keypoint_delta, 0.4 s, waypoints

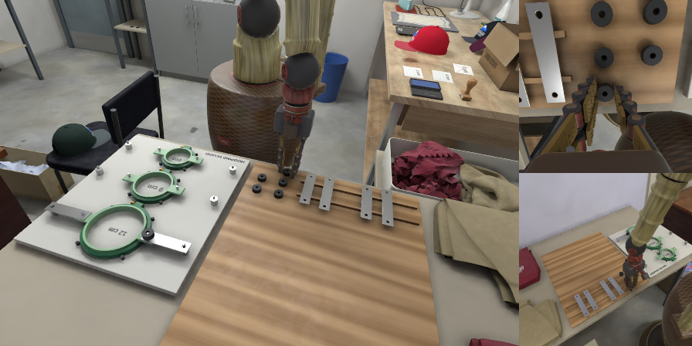R 103 526 660, 0 100 0, -95 0 30, 23. Base. Camera 559, 3 64 77, 100 -4 0

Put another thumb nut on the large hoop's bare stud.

R497484498494500504505500499 B500500500
